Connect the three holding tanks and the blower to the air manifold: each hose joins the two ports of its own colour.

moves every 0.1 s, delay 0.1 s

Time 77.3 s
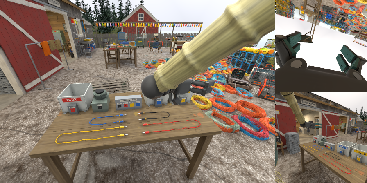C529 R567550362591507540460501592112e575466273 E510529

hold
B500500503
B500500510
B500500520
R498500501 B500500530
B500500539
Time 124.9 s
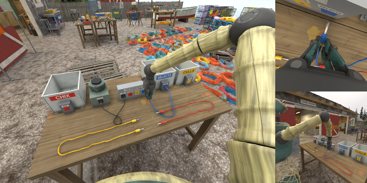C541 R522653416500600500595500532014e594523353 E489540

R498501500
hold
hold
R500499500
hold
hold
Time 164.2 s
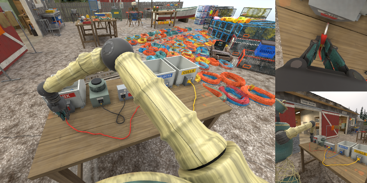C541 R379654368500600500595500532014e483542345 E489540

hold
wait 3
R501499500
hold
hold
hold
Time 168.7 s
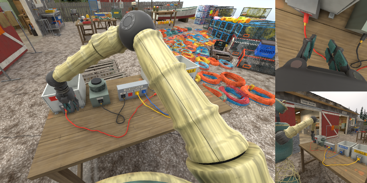C541 R398638373495599509594502533040e503520347 E489540

R556492505516500510500e524441466
R552493504515500509500e510445458
R549494504512500507500
R547495505509501505500e486461451
R550496505506501503500e491470459
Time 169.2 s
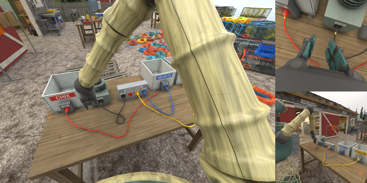C541 R429633375476590537593510535040e511486322 E489540

R554497504503500501500e515480482
R557498504
R557500505
R549500503
R539500501e540498509
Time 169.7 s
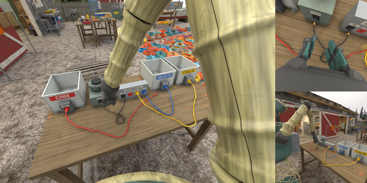C541 R458632377474588540593511535040e531480323 E489540

R528500500e526498504
R518500500e515499502
R509500500e506499500
Re500499499
R500500500
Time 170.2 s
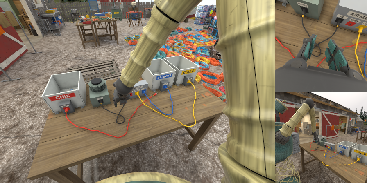C541 R470632378474588541593511535040e541480325 E489540

hold
R500500500500500500490
R505502504
R511505508499500500500
R514507509497502499500
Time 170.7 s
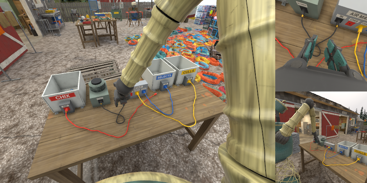C540 R471632379475588541593511535030e542480325 E489540

R512505508496504499500e480495490
R509502506495505499500e478494489
R510502505495505499500e483496492
R510503507495505499500e494500498
R509503508495506500500e520508512
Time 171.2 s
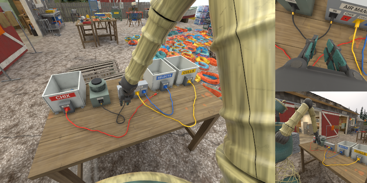C540 R478635383479591535596512527030e535479323 E489540

R509503506494506500500e545515525
R514505508490513499500e559524533
R519506511485522499500e557530534
R519507512483528499500e543529528
R518507511484530498500e526524521
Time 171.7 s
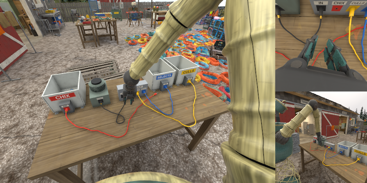C541 R486637388487597521599514498030e560491338 E489540

R518507511486529496500e512519516
R520508513488529495500e504515513
R522511514491524496500
R522515514494517497500
R515514510497509498500
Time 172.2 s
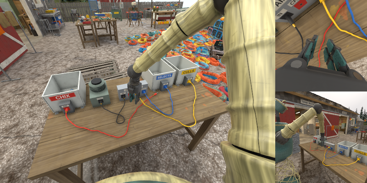C541 R497643395499600501586502448030e565500345 E489540

R507512504
R502506502
R500502501501500500500
R500501500
hold
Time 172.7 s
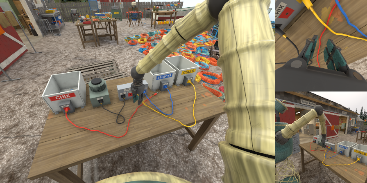C541 R500647398500600500583500444030e564502347 E489540

hold
hold
R499510500
R499521500e494513510
R499531500500499500500e491518513
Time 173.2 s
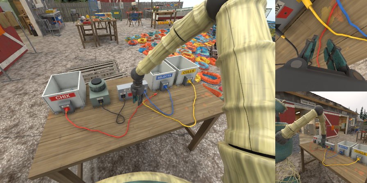C540 R500652398500600500583500444030e563504349 E489540

R500534500e488519514
R500529499e489516511
R500518499e493510507
R500508499
hold
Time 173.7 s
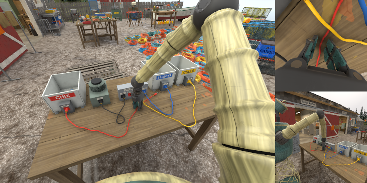C541 R500664398500600500583500444030e558511354 E489540

hold
R499499500500500500470
hold
R500500500
hold
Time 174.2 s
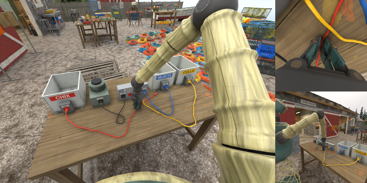C541 R500664398500600500583500444005e558511354 E489540

hold
hold
R499499499
R496494496
R491489491
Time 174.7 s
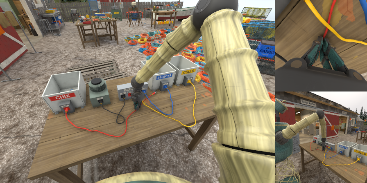C541 R500664397500600500583500444005e558511354 E489540

R482486481
R473485473500501500500e479483488
R469487469500503499500e474483487
R469489468500504499500
R469492467499505500500
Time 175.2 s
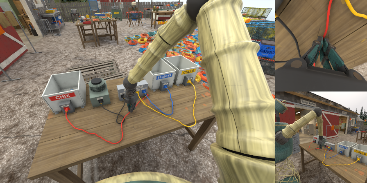C541 R487657385500600500582500442005e549503348 E489540

R468494467499507501500
R468497467500507500500e466489487
R468498468500506500500e464491486
R468502468500505500500e463494486
R468505468500505500500
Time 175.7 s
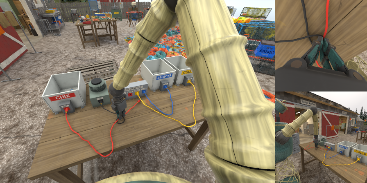C541 R468655365500600500574500433005e526496338 E489540

R472508473
R478510478
R486510486
R492508492
hold
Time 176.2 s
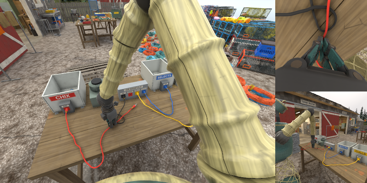C541 R458660355500600500572500431005e511497334 E489540

R499501499
hold
hold
hold
R500500500500500500535
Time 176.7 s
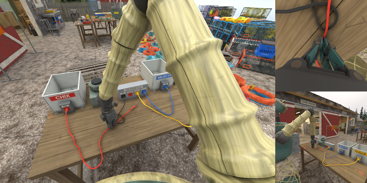C541 R457660355500600500572500431005e511497334 E489540

hold
hold
hold
hold
hold
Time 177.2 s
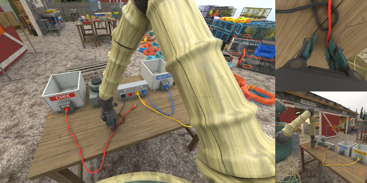C541 R457660355500600500572500431040e511497334 E489540

R500498500
R501492500
R503484503e515491498
R509475513504500503500e523482493
R517471524507500506500
